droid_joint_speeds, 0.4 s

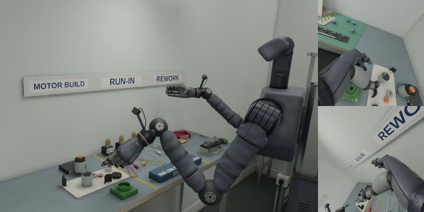R joints 32 36 -5 102 -87 47 -131, 595 -187 1144, 9 100 -1, 99 -9 9, 96, tips 15 -12 123, 21 106 124, 4 106 125, -13 107 122, -28 104 102. L joints 21 13 12 115 -25 -93 98, 559 459 958, 77 10 -63, 21 -97 12, 38, tips 15 -9 125, 15 -81 126, 6 -44 74, -10 -40 66, -22 -39 59. Torso joints 654. Base. Camera -36 1206 1374, 46 -86 -21, -88 -48 6

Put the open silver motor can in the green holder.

[0.00, 0.00, 0.00, 0.02, -0.01, 0.00, 0.02, 0.00, 0.000, 0.000, 0.000, 0.000, 0.000, 0.000, 0.000, 0.000, 0.000, 0.000, 0.000, 0.000, 0.000, 0.000, 0.000, 0.52, -0.14, -0.32, -1.01, -0.69, -0.24, 0.36, 0.62, 0.000, 0.003, 0.000, 0.000, -0.016, 0.001, 0.000, 0.000, 0.001, 0.000, 0.000, 0.001, 0.002, 0.000, 0.000, -0.001, 0.000, 0.000, 0.000]
